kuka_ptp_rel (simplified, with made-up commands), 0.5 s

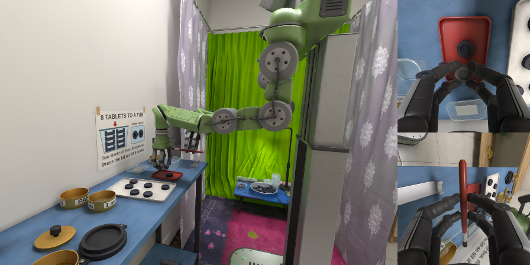R joints 3 -29 81 48 89 -123 -44, 460 -28 100, 0 71 -71, -3 71 71, 7, tips 18 -11 146, 18 12 146, -18 12 146, -18 -11 146. L joints -10 -2 70 31 43 -123 -42, 547 120 45, 0 -3 -100, 8 100 -3, 9, tips 19 13 146, 18 -13 146, -18 -12 146, -18 12 146. Torso joints 694. Base. Camera 155 894 338, 27 -95 -15, -96 -27 3

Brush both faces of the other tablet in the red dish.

R: PTP_REL {A1 -1.73, A2 0.12, A3 -6.45, A4 6.17, A5 -1.27, A6 2.12, A7 -20.75}
R: GRIP(0.0)
R: SET_thumb({thumb_x 0.0, thumb_y -2.6, thumb_z 1.1})
R: SET_index({index_x 0.0, index_y 3.0, index_z 2.0})
R: SET_middle({middle_x 0.0, middle_y 2.9, middle_z 2.0})
R: SET_ring({ring_x 0.0, ring_y -2.5, ring_z 1.2})
L: PTP_REL {A1 11.79, A2 -4.75, A3 10.98, A4 -4.15, A5 28.29, A6 -4.07, A7 -1.24}
L: GRIP(0.0)
